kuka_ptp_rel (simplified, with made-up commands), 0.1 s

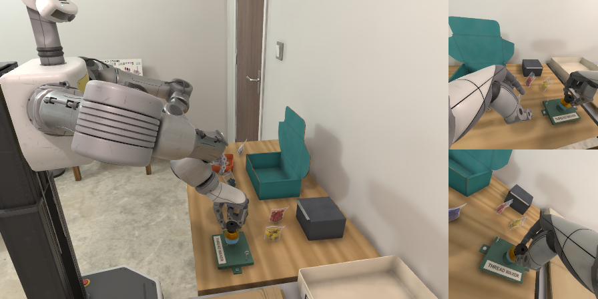R joints 78 90 -99 131 -139 57 -86, 473 -357 97, -1 1 -100, 97 -25 -1, 13, tips 15 31 134, 17 72 135, 7 47 72, -11 45 63. L joints 70 27 -90 128 13 -73 138, 472 -169 162, -3 -63 -78, -100 5 0, 24, tips 14 -23 134, 17 -79 135, 7 -47 80, -11 -44 71. Torso joints 723. Base. Camera 259 -990 636, 27 87 -42, 95 -30 -1

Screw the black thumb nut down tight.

R: PTP_REL {A1 0.47, A2 -3.75, A3 0.63, A4 -1.60, A5 4.00, A6 8.22, A7 10.14}
R: GRIP(0.0)
R: SET_middle({middle_x 0.0, middle_y 0.5, middle_z -1.0})
L: GRIP(23.4)
